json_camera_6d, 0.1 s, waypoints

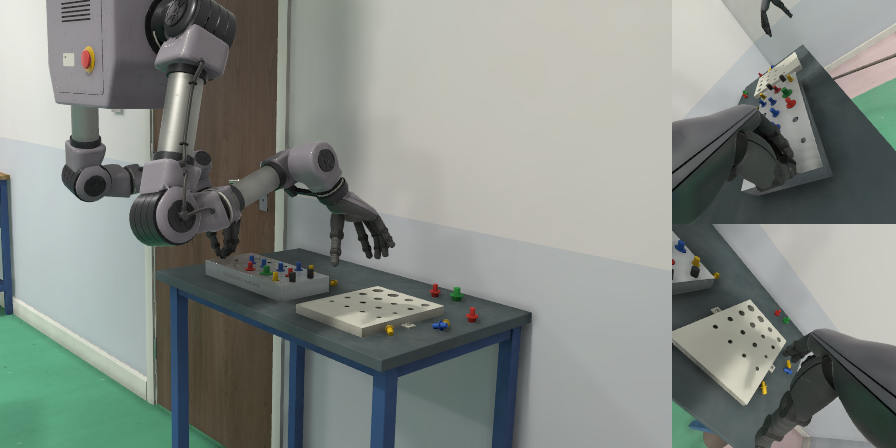R 38 66 1527, 10 99 5, 68 -11 73, 96, tips 15 -12 123, 26 105 124, 5 106 125, -16 106 122, -40 102 103. L -301 73 2005, 4 99 14, -84 -4 54, 6, tips 15 -35 124, 21 -56 125, 5 -56 125, -12 -43 55, -28 -40 51. Base. Camera 500, 3 -98 -18
{"right": {"position": [0.038, 0.066, 1.527], "rotation": [-0.730, 0.043, 0.682, 0.675, -0.106, 0.730], "gripper": 0.096, "thumb": [0.015, -0.012, 0.123], "index": [0.026, 0.105, 0.124], "middle": [0.005, 0.106, 0.125], "ring": [-0.016, 0.106, 0.122], "little": [-0.040, 0.102, 0.103]}, "left": {"position": [-0.301, 0.073, 2.005], "rotation": [-0.541, 0.143, -0.829, -0.840, -0.042, 0.541], "gripper": 0.006, "thumb": [0.015, -0.035, 0.124], "index": [0.021, -0.056, 0.125], "middle": [0.005, -0.056, 0.125], "ring": [-0.012, -0.043, 0.055], "little": [-0.028, -0.040, 0.051]}, "base": [0.000, 0.000, 0.000]}

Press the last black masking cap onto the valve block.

{"right": {"position": [0.038, 0.067, 1.527], "rotation": [-0.730, 0.043, 0.682, 0.675, -0.106, 0.730], "gripper": 0.096, "thumb": [0.015, -0.012, 0.123], "index": [0.026, 0.105, 0.124], "middle": [0.005, 0.106, 0.125], "ring": [-0.016, 0.106, 0.122], "little": [-0.040, 0.102, 0.103]}, "left": {"position": [-0.303, 0.084, 2.005], "rotation": [-0.543, 0.135, -0.829, -0.839, -0.043, 0.542], "gripper": 0.000, "thumb": [0.017, -0.054, 0.117], "index": [0.020, -0.046, 0.121], "middle": [0.005, -0.047, 0.120], "ring": [-0.012, -0.043, 0.055], "little": [-0.027, -0.040, 0.051]}, "base": [0.000, 0.000, 0.000]}
